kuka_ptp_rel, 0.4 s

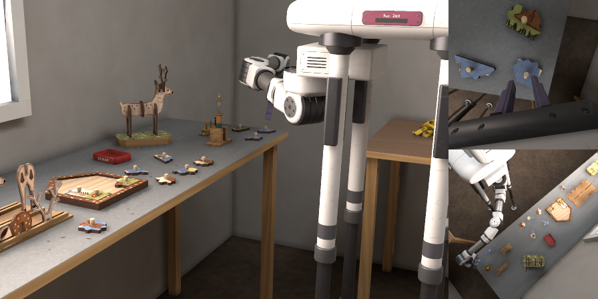R joints 37 99 98 53 87 93 -110, 581 -586 918, 16 7 -98, 36 -93 0, 30. Torso joints 605. Base. Camera -262 1586 1385, 42 -87 -25, -90 -43 1

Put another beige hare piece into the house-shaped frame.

PTP_REL {A1 0.86, A2 -0.82, A3 0.46, A4 -1.58, A5 0.52, A6 -0.79, A7 1.38}
